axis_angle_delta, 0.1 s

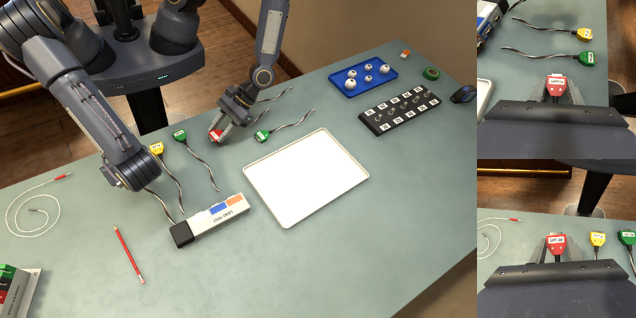R 464 -134 887, -67 -22 -71, -30 95 -1, 39. L 437 152 838, 16 -69 -70, -97 -23 0, 39. Camera 944 -49 1543, -47 27 -84, 41 91 6

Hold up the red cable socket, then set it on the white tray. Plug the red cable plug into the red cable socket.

right position: 0.8 2.3 2.2; rotation: 0.00 0.01 -1.00 10.5; gripper: 0.0
left position: 0.2 0.1 2.2; rotation: 0.05 -0.07 1.00 2.4; gripper: 0.0
